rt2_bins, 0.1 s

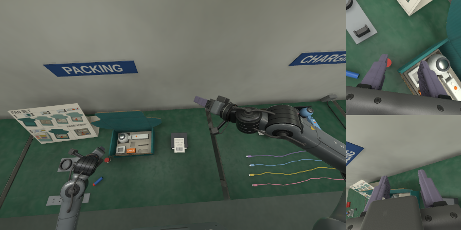R 502 -153 450, 71 50 -50, 12 -78 -61, 54. L 341 430 196, 39 36 -85, 73 -68 4, 56. Base. Camera 222 -4 899, 44 -3 -90, -6 -100 0

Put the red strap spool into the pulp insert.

0 128 128 128 128 128 128 107 122 130 127 134 130 106 102 128 128 128
